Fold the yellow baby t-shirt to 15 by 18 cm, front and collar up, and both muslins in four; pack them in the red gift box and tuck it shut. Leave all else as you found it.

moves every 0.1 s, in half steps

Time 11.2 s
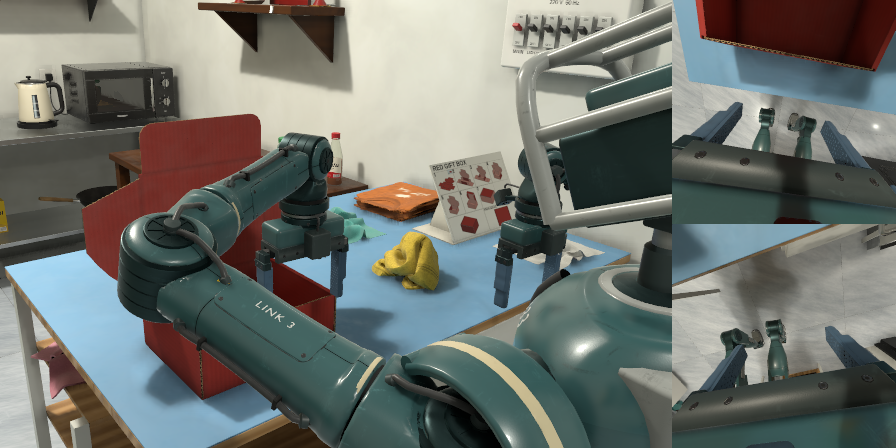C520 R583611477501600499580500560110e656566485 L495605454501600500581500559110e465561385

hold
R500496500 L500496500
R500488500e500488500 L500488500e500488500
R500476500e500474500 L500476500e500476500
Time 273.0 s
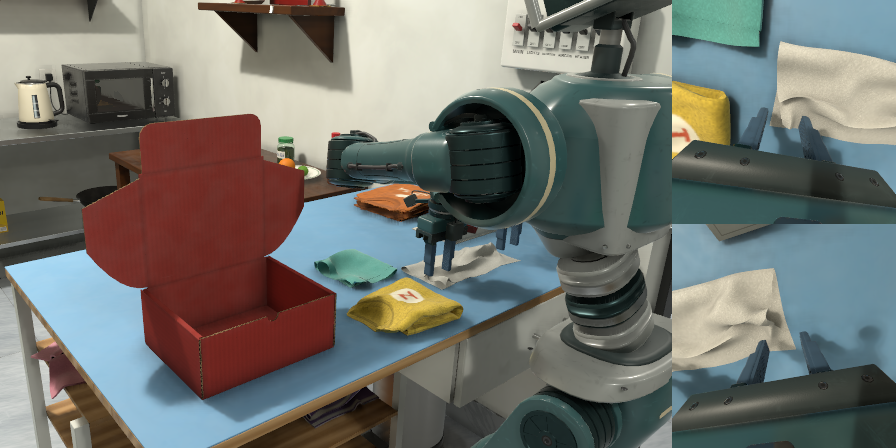C520 R610636599501600500577499563044e677553586 L563638560499600499579501561044e511564509

R511516505504498498500 L494514487497500505500
R510520507504500498500 L494516491
R508522506 L493516493
R510516507 L489512491
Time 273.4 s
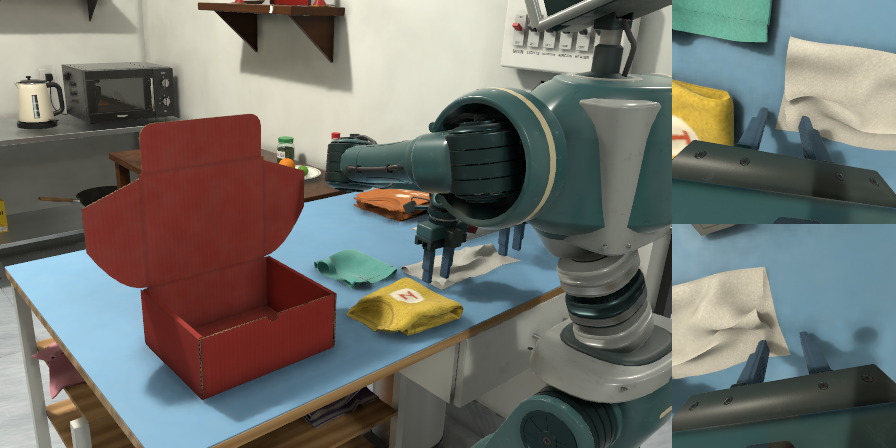C520 R612640600503600502577497564044e677554585 L562641558497600498579504561044e511565508

R514508507 L487506487
R521504509 L484504485
R522502510 L484502485
R516500508 L488500489
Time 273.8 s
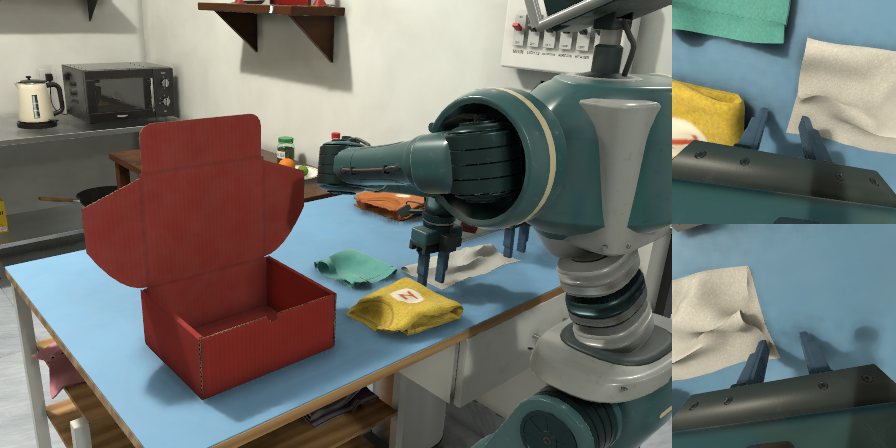C520 R616642602503600502577497564044e680554584 L558642554497600498579503561044e507566505

R508496506 L493496493e492490497
R502488504 L496492495
R501482503 L498486496
R502476501 L498480496
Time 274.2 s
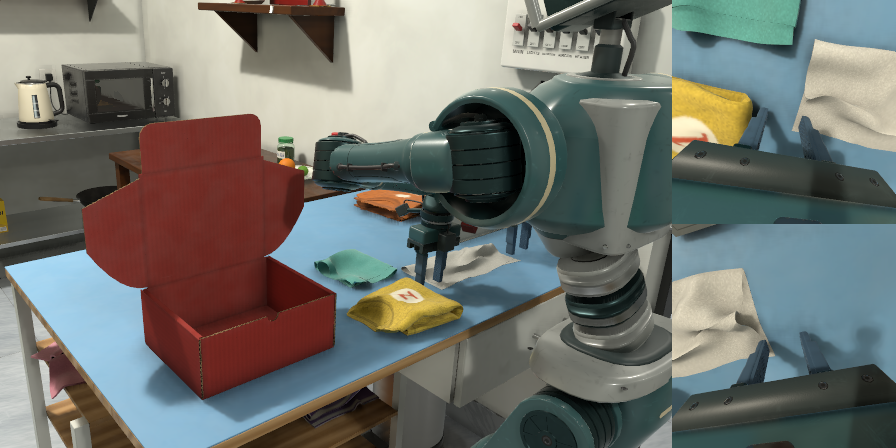C520 R617640603502600502577497564044e681553583 L557640553497600498579503561044e506564505

R502474501 L498476499
R500476500 L500478500
R500480500 L500484500
hold
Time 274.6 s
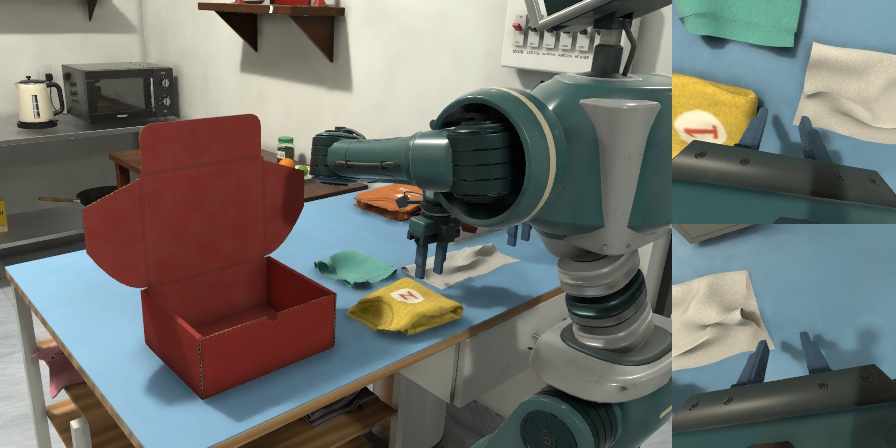C520 R618634603502600502577497564044e683552582 L557636553497600498579503561044e504561505

R500498500
hold
hold
R495490497500500500496 L497486493501500498500
R490480493499500502500 L493470486502500497500
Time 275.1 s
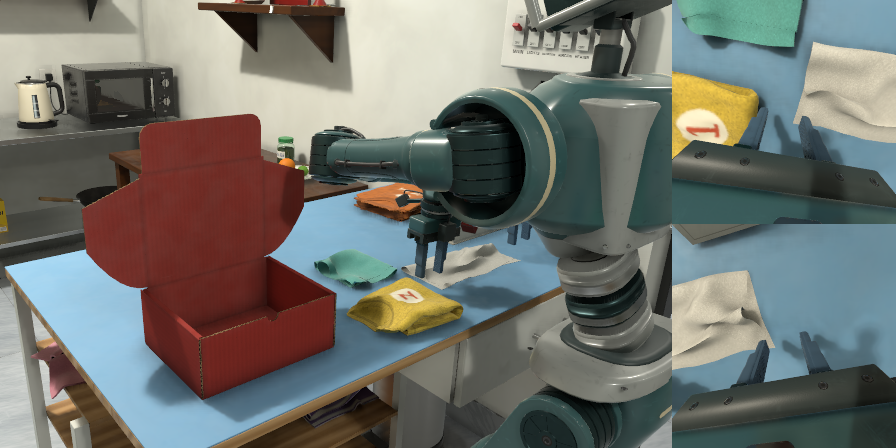C520 R617633603503600502577497564041e683551582 L557634552498600498579503561044e504561504

R481472490 L484456477503500495500
R474468485498500503500 L478450471503500495500
R466470482 L477452466503500495500
R463476480497500501500 L475458462503500495500e459472461
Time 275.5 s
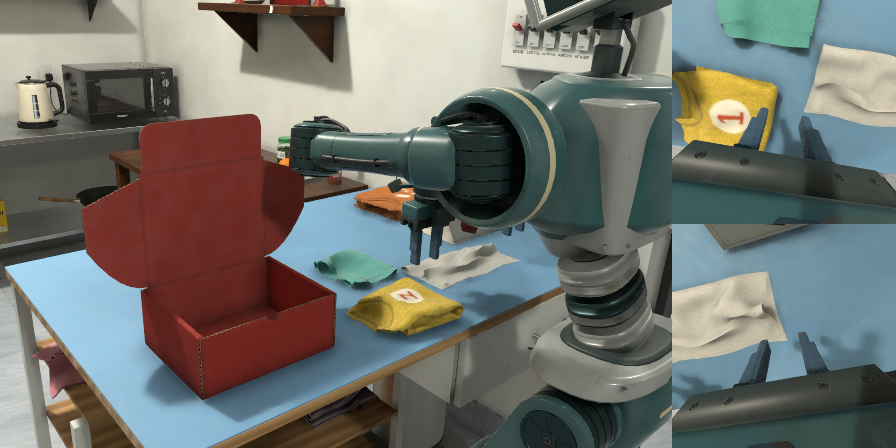C520 R612627600501600501577499564040e681551583 L552624546501600501579498561044e495556497

R458482477e471494519 L468464457503500495500e457474452
R453486473499500502500 L463468451e455480444
R444488468 L459470446503498499500e459478442
R439490465 L458472444
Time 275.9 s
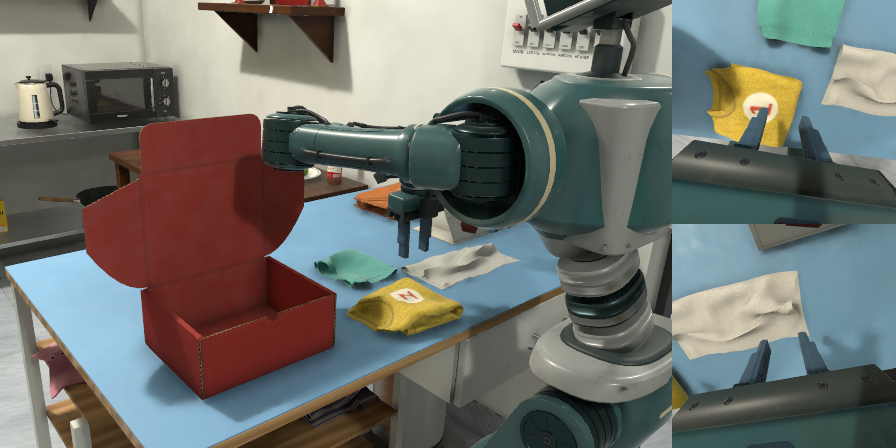C520 R601624594500600500577500564040e673550588 L544616536503600504579495561044e485550485

R437490465 L460476445503498499500
R436492462 L462480448
R439496462e439500520 L468486457
R442500464e438496517 L477492466501500498500
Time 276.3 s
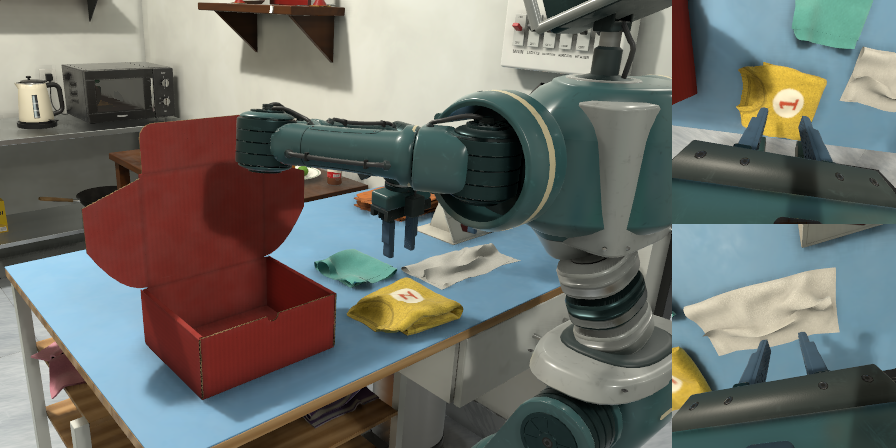C520 R588622586500600500577500564040e660551593 L536612525504600506578493562044e478548471

R442502464 L481496471
R443504462 L483496472500498500500
R443506462 L485496476500498500500
R445510464 L487498480
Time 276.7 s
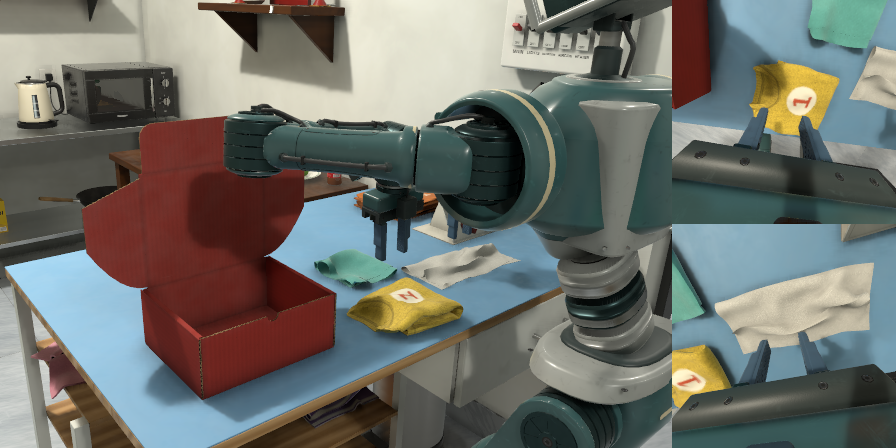C520 R575623578501600500577499564040e645552595 L532611518504600507578492563044e476547462

R445512464499500502500 L489498483501498498500
R445512464 L493498486
R456512468 L497500491
R471510478 L501500496
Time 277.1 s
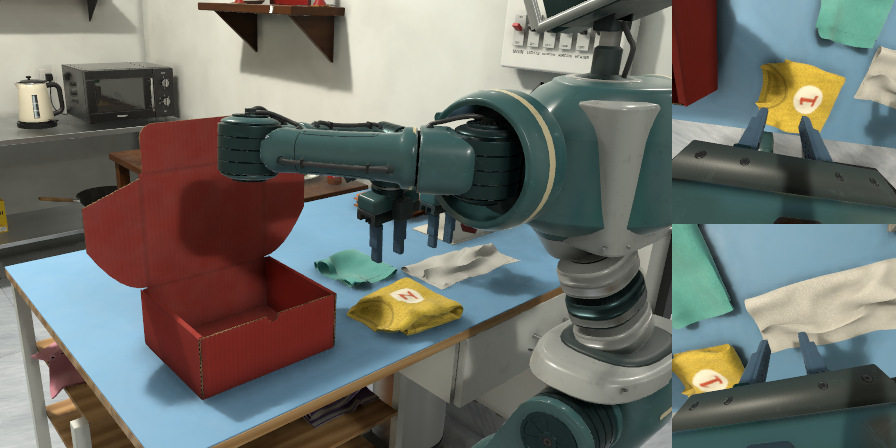C520 R564625571500600500577500564040e632555595 L530610515505600508577491563044e475547458

R485504490 L501500498
hold
R500500500
hold
R500500500500502500506
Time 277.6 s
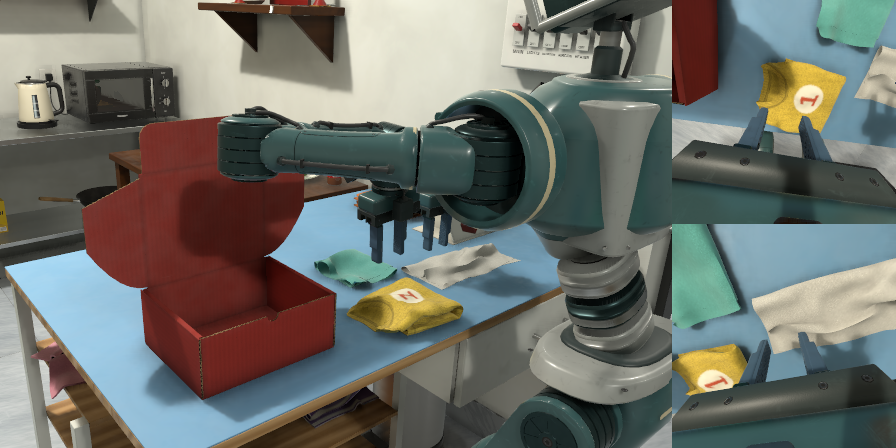C520 R562626569500600500577500564040e630555594 L531610515505600508577491563044e475547457

R503500502500508500500
R507500504500516500500
R513502506500526500500
R516502508500534500500
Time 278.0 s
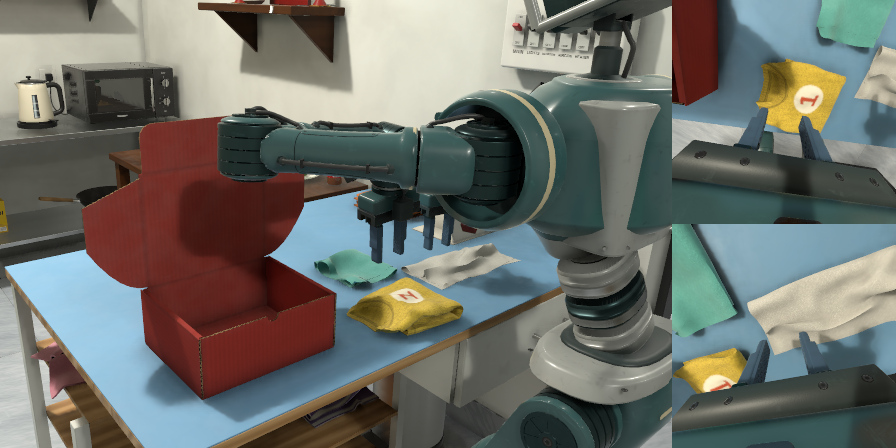C520 R563626570500600500584500554046e632556595 L531610515505600508577491563044e475547457

R517502511500536500500
R516502508500536500500
R516504508500538500500
R516504508500538500500
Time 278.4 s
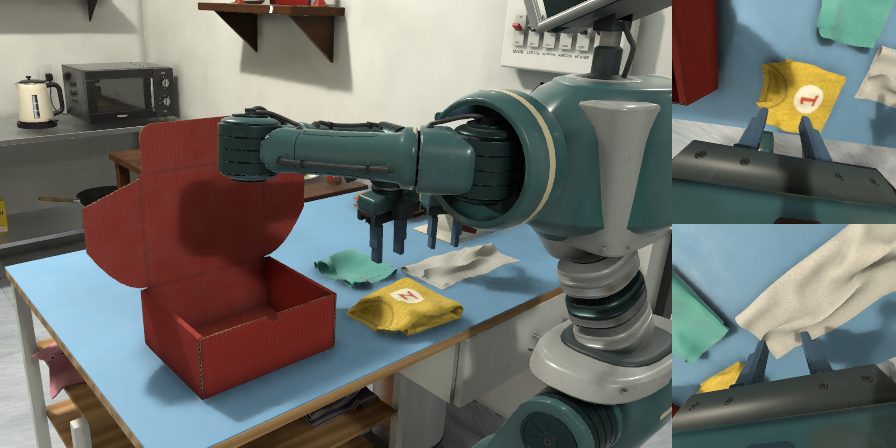C520 R567627572500600500596500528046e636556595 L531610515505600508577491563044e475547457

R515504510500536500500
R515504510500536500500
R514504507500536500500
R514506507500536500500e516494501
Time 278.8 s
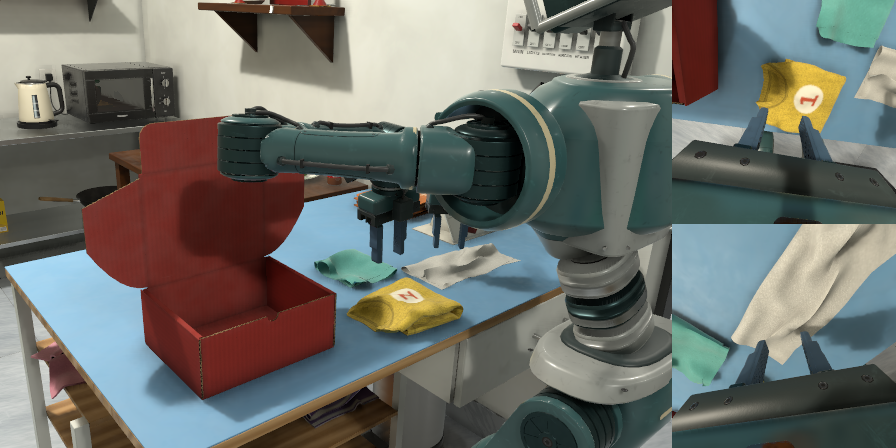C520 R570628574500600501600500500046e640557595 L531610515505600508577491563044e475547457

R516506508499536502500e517496499
R516504508499538502500
R517506507498538499500
R516508508498536499500
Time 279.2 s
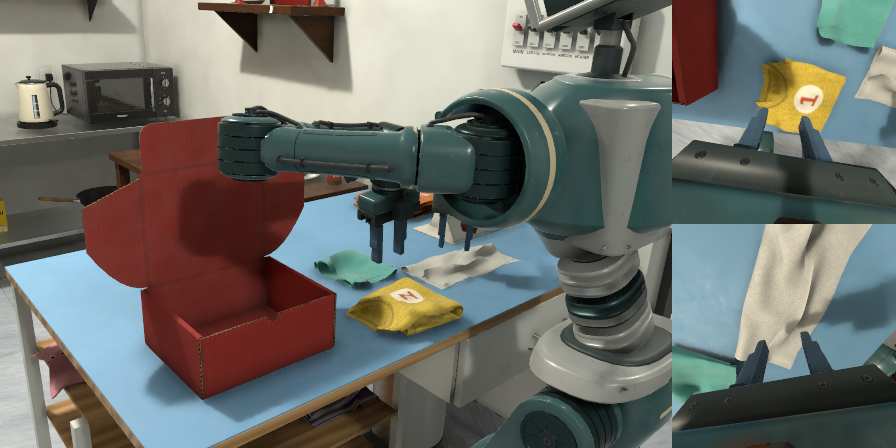C520 R574629576500600500596500471046e644557595 L531610515505600508577491563044e475547458

R518510509500536500500
R517510507500536500500
R516510506500536500500
R514512507500536500500
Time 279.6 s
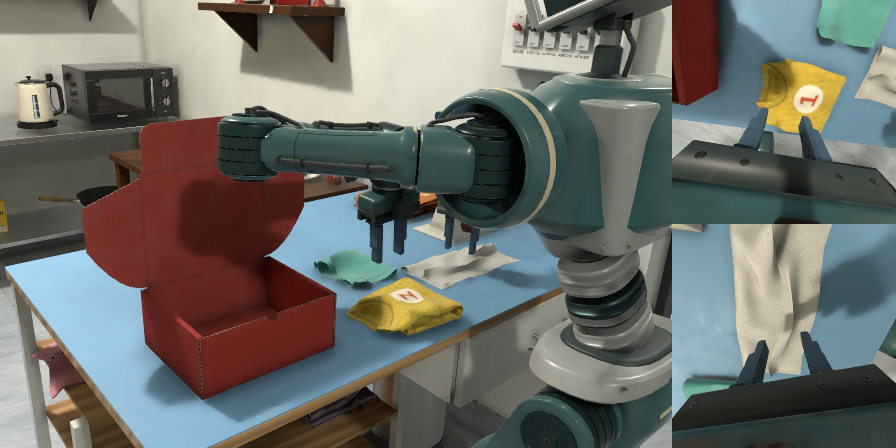C520 R577631577500600500584500445046e648559594 L531610515505600508577491563044e475547458

R513516506500534500500
R508520506500532500500
R505528503500526500500
R503536502500518500500
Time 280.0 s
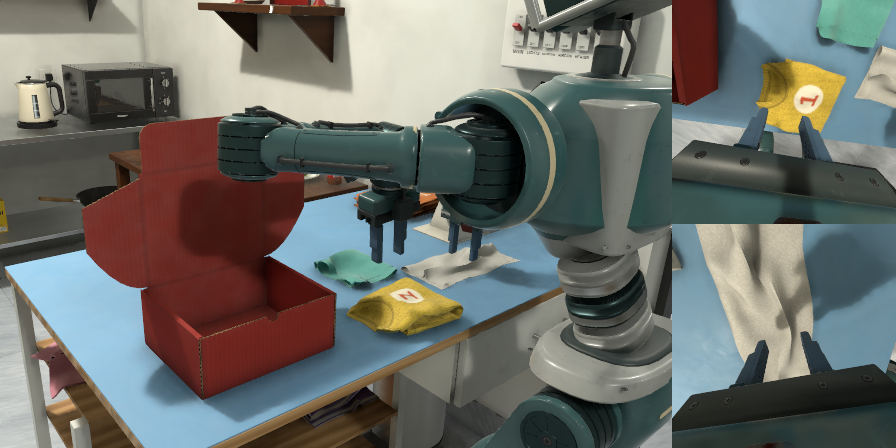C520 R579636578500600500568500427046e650561593 L531610515505600508577491563044e475547458

R503536502500510500500
R502528501500506500500
R500514500
hold
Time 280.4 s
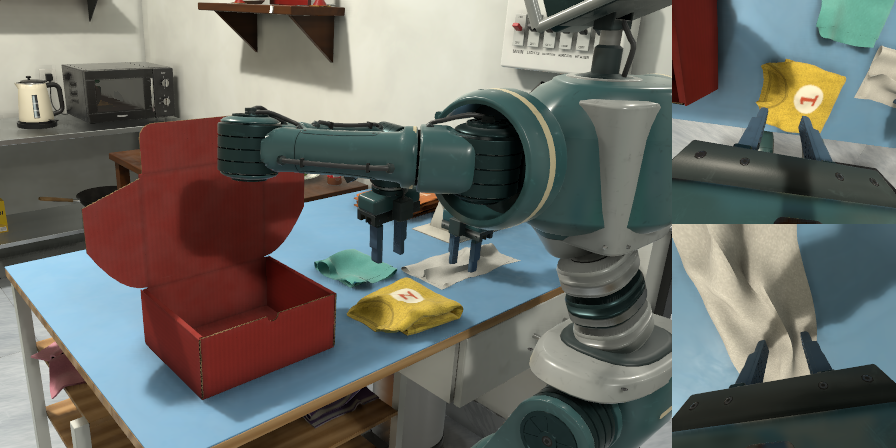C520 R580642579500600500564500423046e649564593 L531610515505600508577491563044e475547458

hold
R500502500
R500508500
R500514500
R500512500
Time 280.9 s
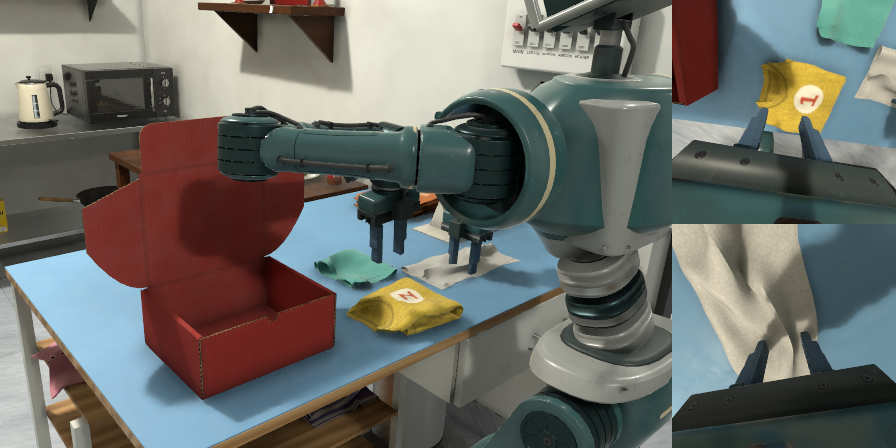C520 R580643579500600500564500423046e649565593 L531610515505600508577491563044e475547458

R501512498
R500510500
R500508500
hold
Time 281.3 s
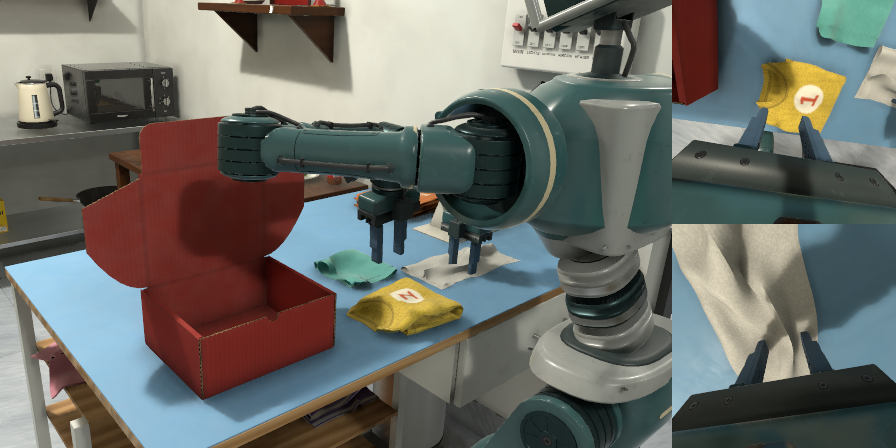C520 R580643579500600499564499423046e649565593 L531610515505600508577491563044e475547458

hold
hold
R500508500500502500500
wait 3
R501506498
hold
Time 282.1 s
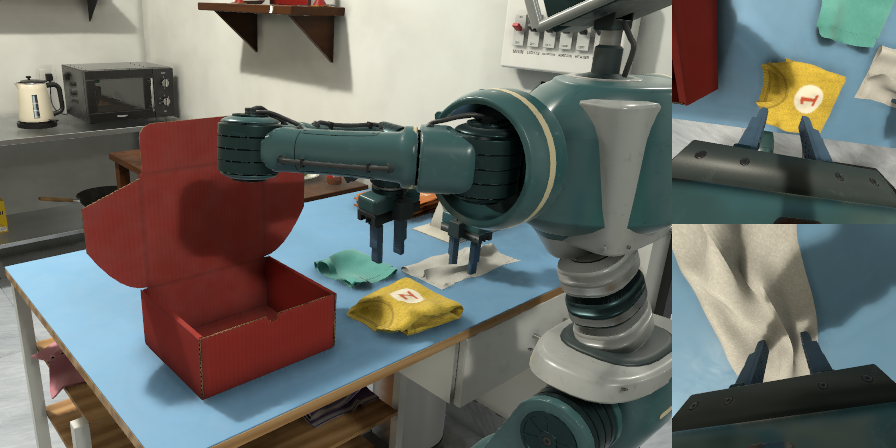C520 R580643579501600499564499423046e649565593 L531610515505600508577491563044e475547458

hold
R498506503500500500526
R493506510
R489506512
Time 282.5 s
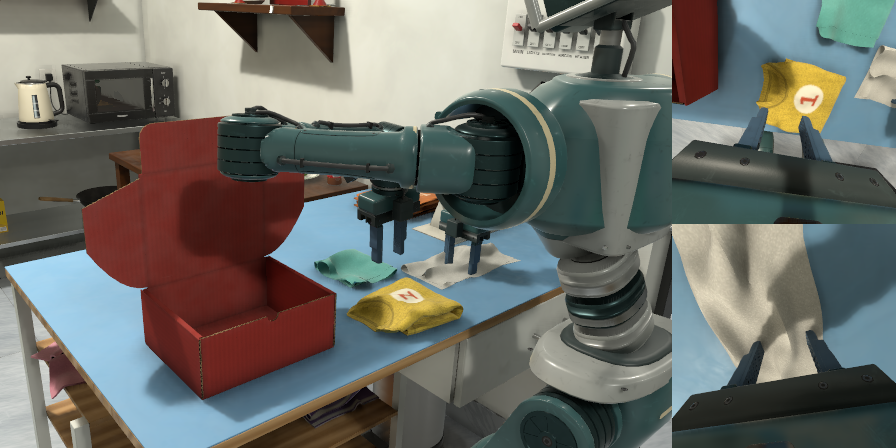C520 R579643580501600499564499423059e648565593 L531610515505600508577491563044e475547458

R492506509
R497506505
hold
hold
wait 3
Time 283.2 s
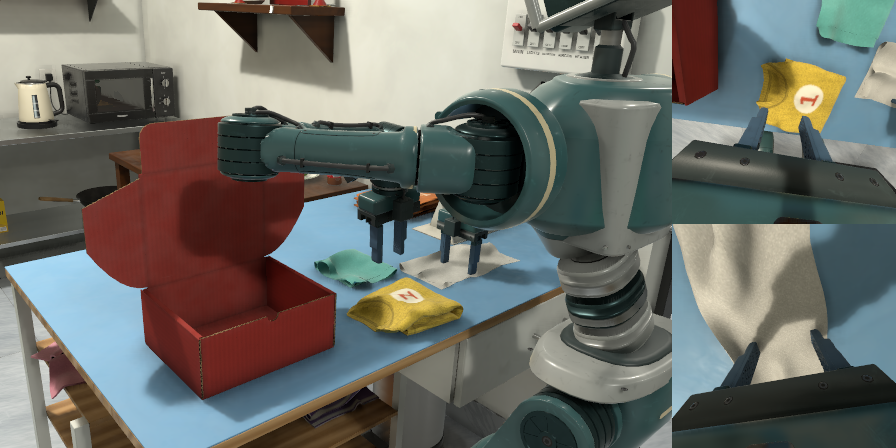C520 R578643581501600499564499423071e647565593 L531610515505600508577491563044e475547458

R502492501500500500490
R502482504500500500490
R504472505502498501486
R507466507
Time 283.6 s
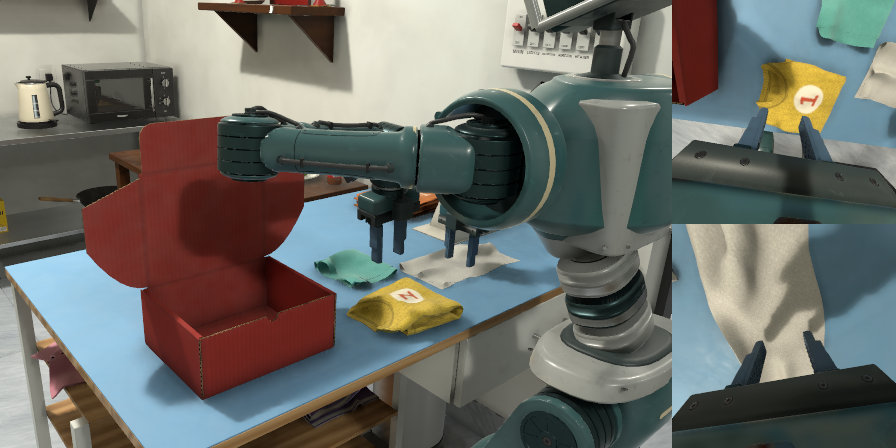C520 R578639582501600500564499423053e649563593 L531610515505600508577491563044e475547458

R516468515
R526474522
R530480527
R534484532
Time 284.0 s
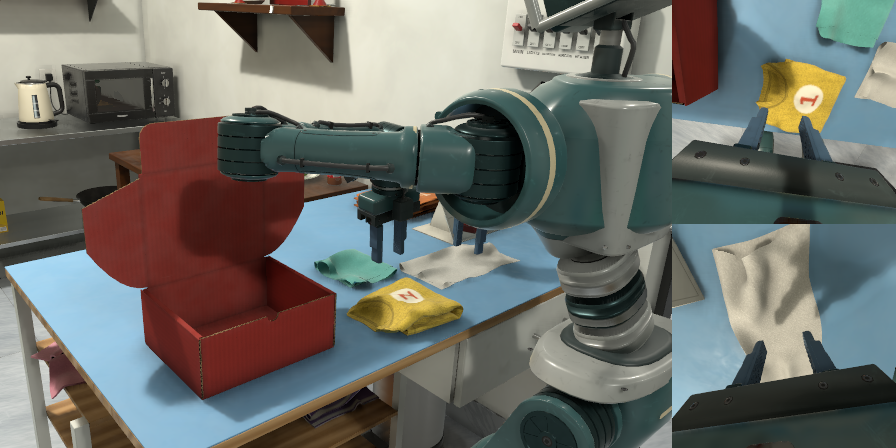C520 R584633587500600500564500423052e655560593 L531610515505600508577491563044e475547458

R536490533
R536494533
R534498532
R532502531
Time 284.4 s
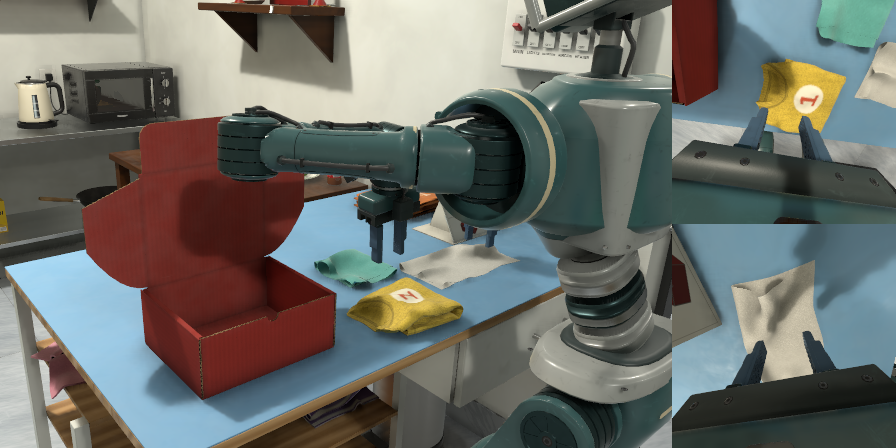C520 R592632594500600500564500423052e663558591 L531610515505600508577491563044e475547457

R533504529
R532502528
R527502525
R519504518
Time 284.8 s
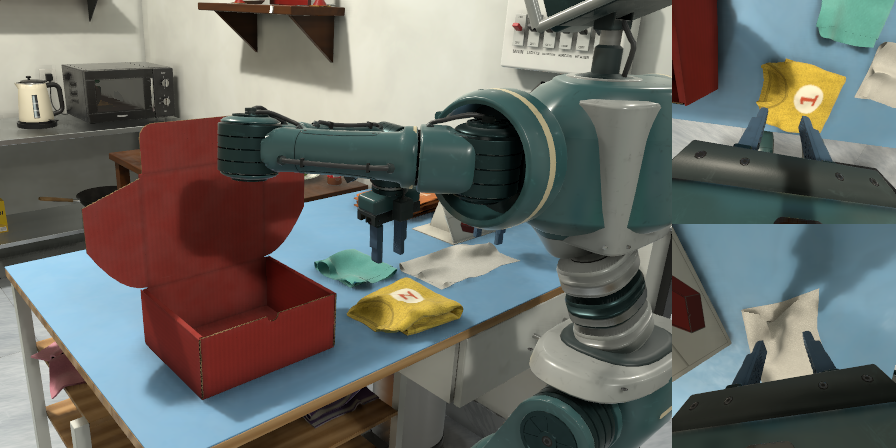C520 R598632600500600499564499423052e669557589 L531610515505600508577491563044e475547457

R511502509
hold
hold
R499506502
R501514503
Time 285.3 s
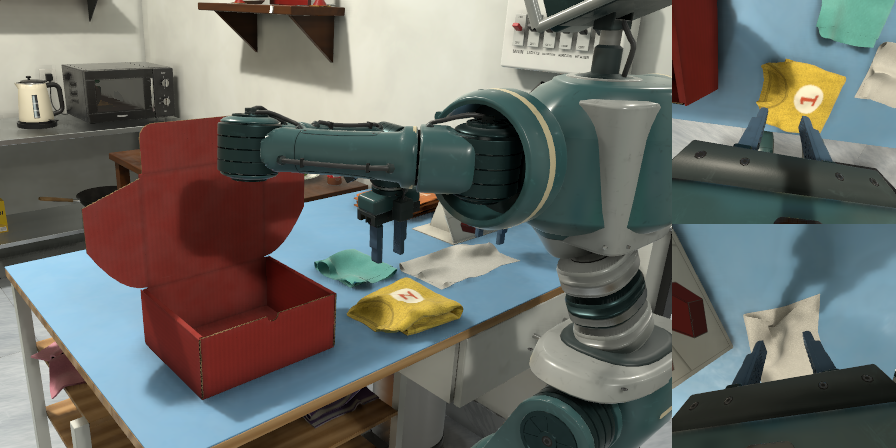C520 R599632600500600500564499423052e669557589 L531610515505600508577491563044e475547458

R502520504
R505524503
R505528503
R504528505
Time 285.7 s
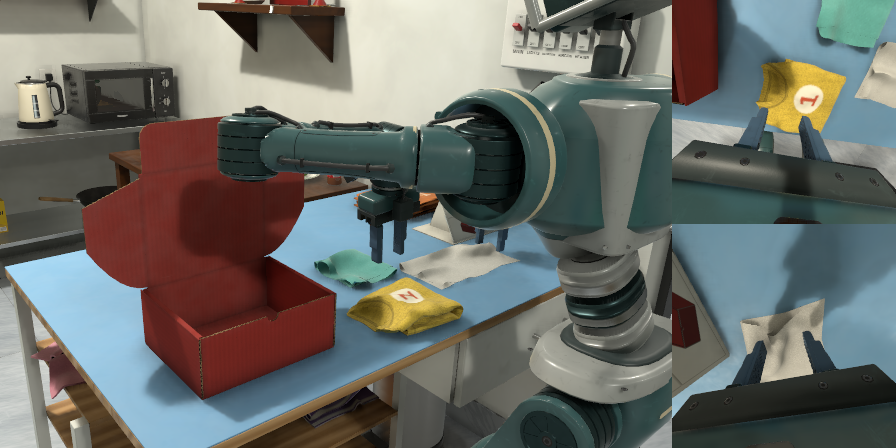C520 R600638601500600499564499423052e669558589 L531610515505600508577491563044e475547458

R502522504
R502516501498502499500
R502508501
R502502501500500500500
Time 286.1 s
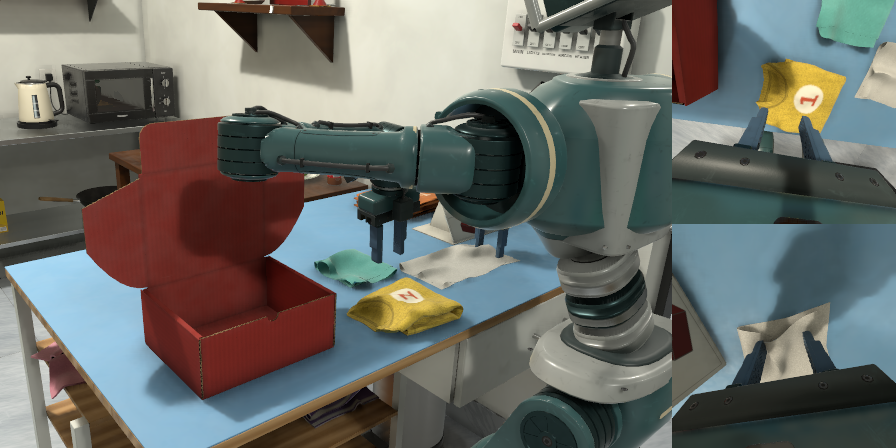C520 R600642602501600499564498423052e668560589 L531610515505600508577491563044e475547458

hold
hold
R500504500
R500510500
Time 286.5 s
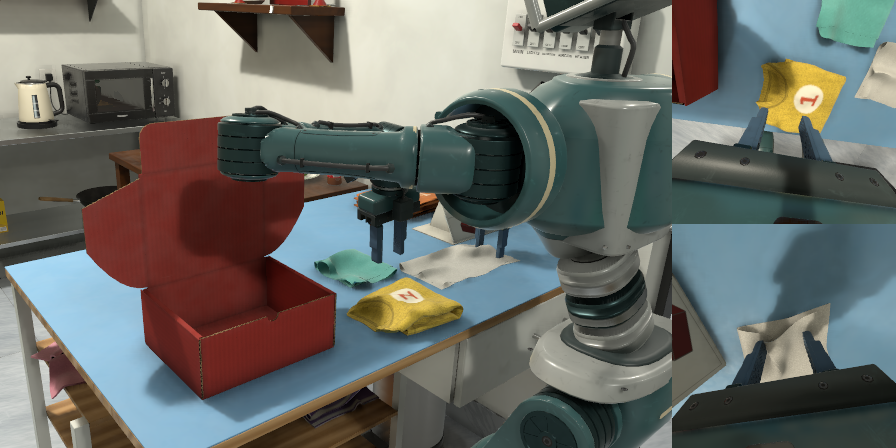C520 R600642602501600499564499423052e668560589 L531610515505600508577491563044e475547458

R500514500
R500510500
R501510498
hold
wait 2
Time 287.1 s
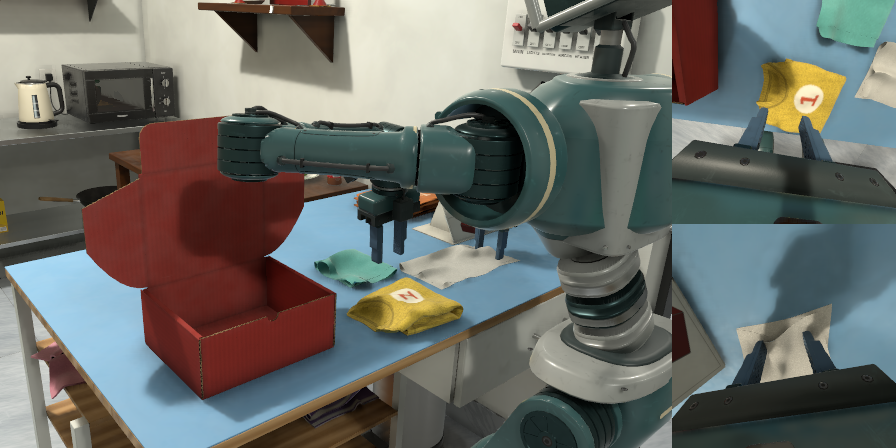C520 R600643602501600499564499423051e668560589 L531610515505600508577491563044e475547458

R499508502500500500523
R496508507
R493506507
R495506504
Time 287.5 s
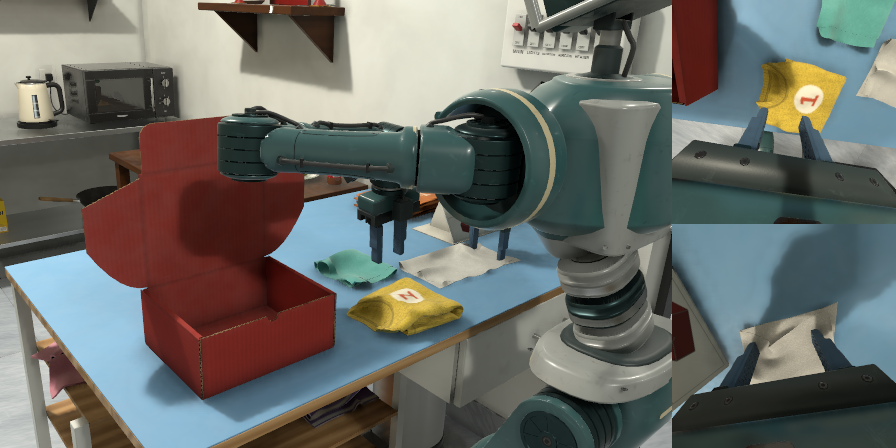C520 R599643603501600499564499423074e667560589 L531610515505600508577491563044e475547458

R498506503
hold
hold
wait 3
R502492501500498500490
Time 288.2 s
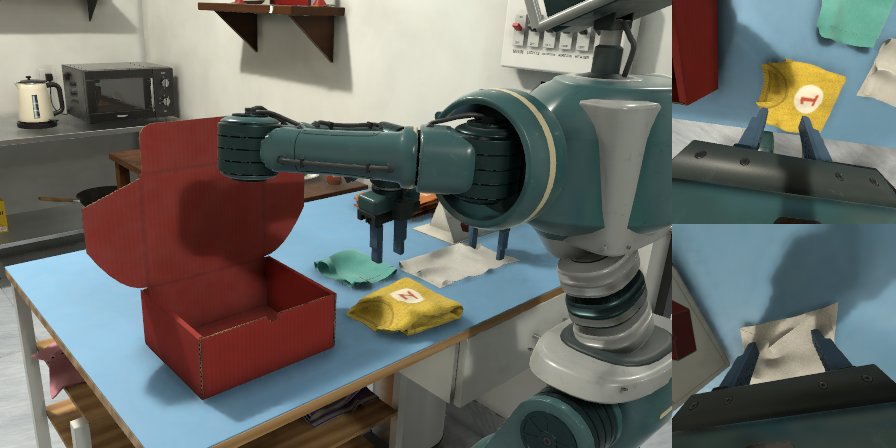C520 R599643604501600499564499423074e666561589 L531610515505600508577491563044e475547458

R502484501502494501490
R502474501501490503490
R503468499502484501500
R501472498500474500500
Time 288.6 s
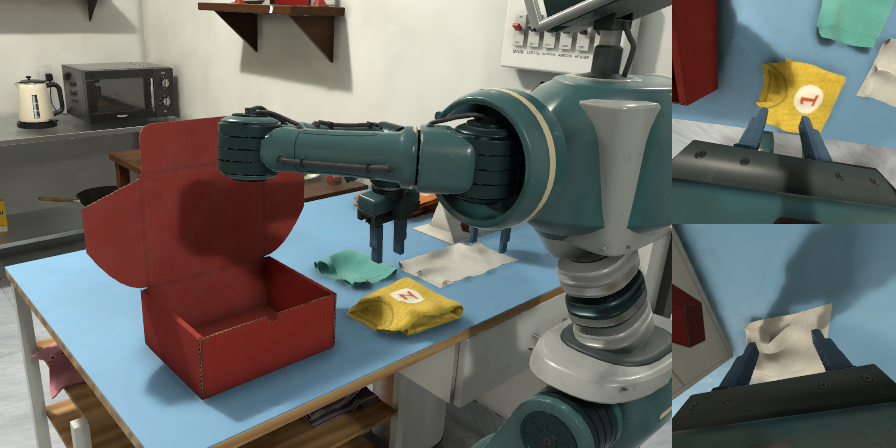C520 R599638604500600500570501428074e669558589 L531610515505600508577491563044e475547458

R504478498500468500500
R504480498500464500473
R505482496500464500500
R505486496500464500500
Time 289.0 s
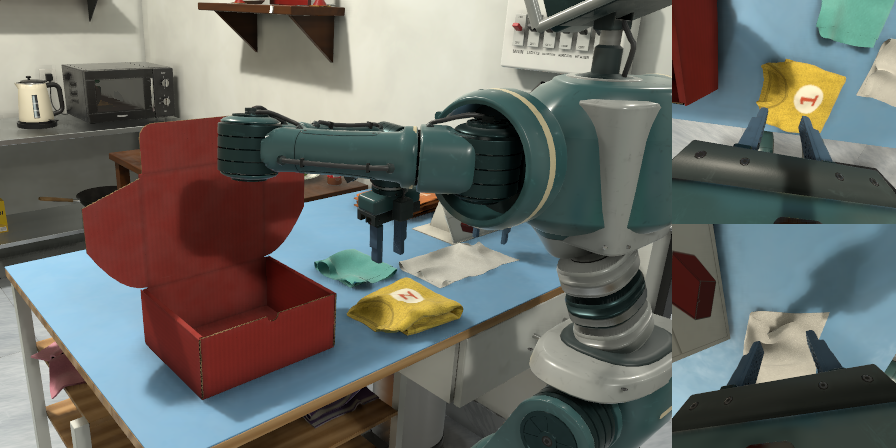C520 R600633603499600500584501446060e671557588 L531610515505600508577491563044e475547458

R507488497500464500500
R507492497501464498500
R504494498501464498500
R504496498500464500500
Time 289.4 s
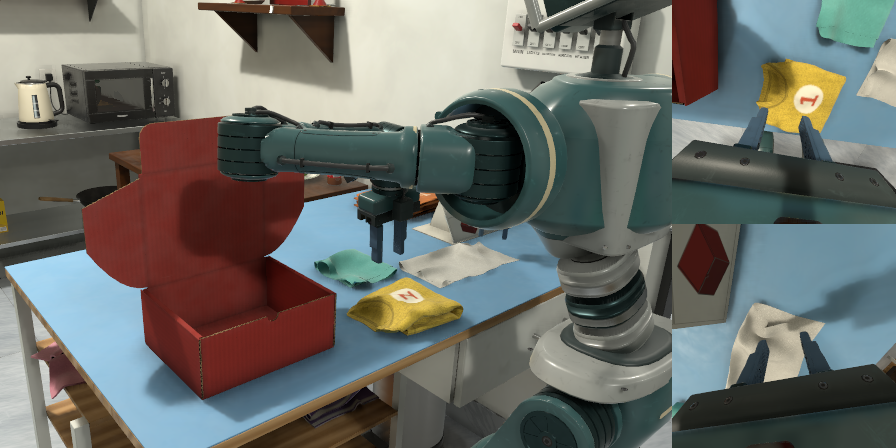C520 R601631602500600500596500472044e672556588 L531610515505600508577491563044e475547458

R506498499499464502500
R506500499499464502500
R504500501500464500500
R503498499500464500500
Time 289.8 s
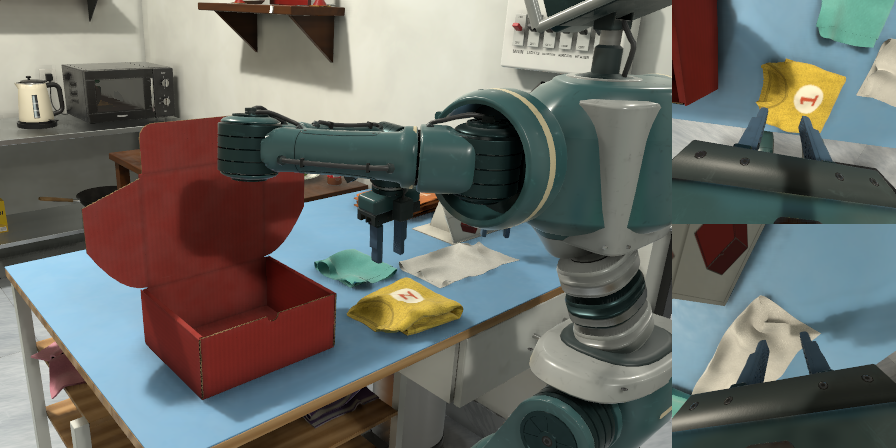C520 R602631602499600500600501504044e673555587 L531610515505600508577491563044e475547458

R504498501501464503500
R504498501501464503500
R506500499500464500500
R506500502500464500500
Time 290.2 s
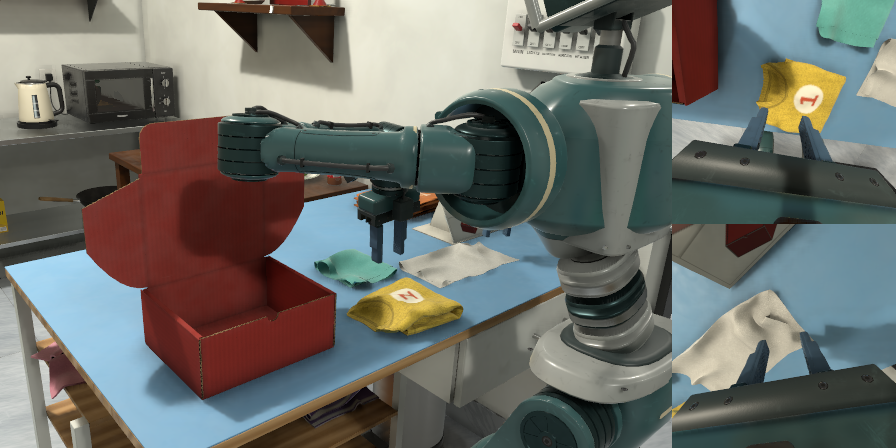C520 R603630602497600499595503531044e675555587 L531610515505600508577491563044e475547458

R506500502500464500500e503494499
R506500502500464500500
R503500502499466502500
R503500502499472502500
